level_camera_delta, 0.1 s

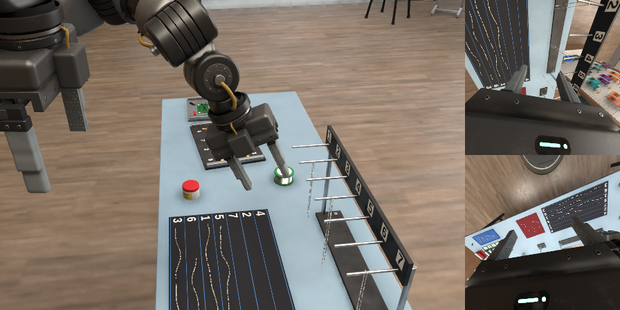R -192 263 418, 0 100 0, 5 0 100, 110. L 52 463 638, 42 91 -2, 91 -42 -6, 60. Camera 1602, -1 55 84, 100 1 0

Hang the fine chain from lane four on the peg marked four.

done
